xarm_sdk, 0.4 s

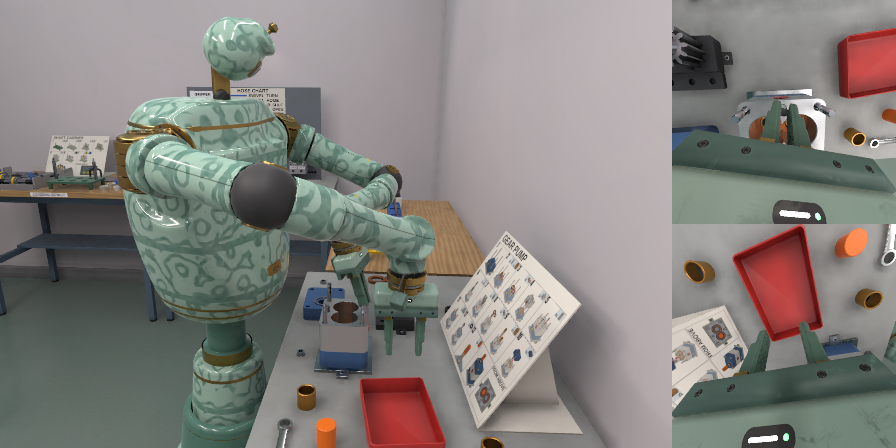R 482 -122 154, 0 0 -100, -95 -32 0, 42. L 343 61 145, 31 2 -95, 5 -100 0, 10. Base. Camera 657 -895 621, -36 89 -28, 93 37 0
right.set_servo_cartesian([481.7, -122.5, 153.8, -179.7, 0.2, -71.3])
right.set_gripper_position(328)
left.set_servo_cartesian([342.6, 60.6, 145.3, -179.9, -17.8, 2.7])
left.set_gripper_position(81)
base.move(0.0, 0.0, 0.0)

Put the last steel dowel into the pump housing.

right.set_servo_cartesian([481.5, -122.4, 153.7, -179.7, 0.2, -71.3])
left.set_servo_cartesian([342.3, 60.6, 130.3, -180.0, -17.8, 2.8])
left.set_gripper_position(3)
